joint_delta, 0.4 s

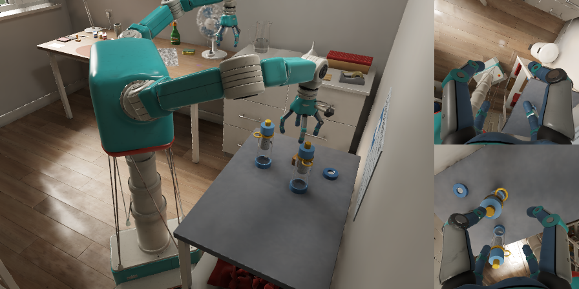R joints 112 70 -112 85 -62 80 52, 503 -373 260, -3 -3 -100, -91 41 1, 90, tips 0 -51 123, 51 0 124, 0 52 123, -52 0 123. L joints 98 66 -69 85 -74 105 61, 491 302 352, 0 0 -100, 95 32 0, 93, tips 0 53 123, 54 0 123, 0 -53 123, -53 0 123. Torso joints 466. Base. Camera -20 -1099 810, 26 77 -58, 95 -31 1

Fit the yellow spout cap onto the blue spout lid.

R578608516673495530588501t500500500i500500500m500500500r500500500 L500500500500500500500501t500500500i500500500m500500500r500500500 B500500500
